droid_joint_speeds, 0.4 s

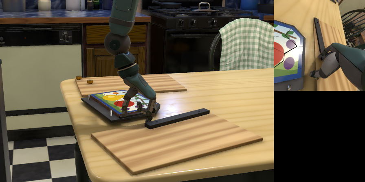R joints 9 83 109 -35 0, 423 -45 781, -24 4 -97, 96 -16 -24, 39, tips 15 9 124, 15 83 126, 7 44 74. Torso joints 877. Base. Camera 409 -1138 1198, 1 96 -29, 100 0 2

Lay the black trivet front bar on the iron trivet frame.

[0.18, -0.01, -0.20, 0.22, 0.00, 0.58, 0.000, 0.000, 0.000, 0.000, 0.000, 0.000, 0.000, 0.000, 0.000, 0.000, 0.000, 0.000, 0.000]
